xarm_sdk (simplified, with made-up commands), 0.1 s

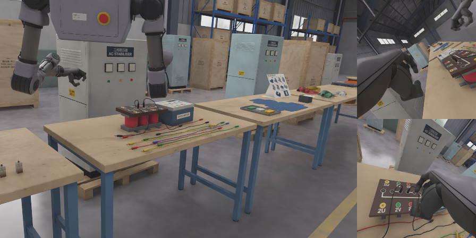R 495 -238 297, 6 20 -98, 97 20 10, 10, tips 16 29 108, 22 64 110, 5 43 75, -11 40 66, -27 37 60. L 512 173 285, 43 -43 -80, -61 51 -60, 10, tips 16 -29 109, 22 -64 110, 5 -44 74, -11 -40 66, -27 -38 60. Base. Camera -1225 -229 552, 96 -11 -26, -9 -99 7
right.set_servo_cartesian([495.0, -238.1, 296.8, 174.0, -10.5, 102.6])
right.set_gripper_position(88)
right.move_thumb(15.9, 28.6, 108.4)
right.move_index(22.4, 63.9, 110.0)
right.move_middle(5.0, 43.2, 74.5)
right.move_ring(-11.3, 40.1, 65.8)
right.move_little(-27.0, 37.4, 59.8)
left.set_servo_cartesian([511.9, 172.8, 284.8, -142.8, -2.5, -132.0])
left.set_gripper_position(88)
left.move_thumb(15.6, -28.9, 108.7)
left.move_index(22.4, -64.0, 109.6)
left.move_middle(5.0, -43.8, 74.3)
left.move_ring(-11.3, -39.9, 66.2)
left.move_little(-27.0, -37.5, 59.9)
base.move(0.0, 0.0, 0.0)

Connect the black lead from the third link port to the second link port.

right.set_servo_cartesian([475.2, -247.0, 285.3, 177.7, -15.0, 91.3])
right.set_gripper_position(91)
right.move_thumb(15.8, 27.9, 108.6)
right.move_index(22.3, 64.1, 109.7)
right.move_middle(5.0, 43.2, 75.0)
right.move_ring(-11.5, 40.6, 66.1)
right.move_little(-26.8, 37.4, 59.3)
left.set_servo_cartesian([512.1, 172.6, 284.5, -142.8, -2.4, -132.0])
left.set_gripper_position(90)
left.move_thumb(15.9, -29.3, 108.8)
left.move_index(22.6, -63.4, 109.8)
left.move_middle(5.0, -43.6, 74.8)
left.move_ring(-11.3, -39.7, 66.4)
left.move_little(-27.4, -37.8, 59.2)
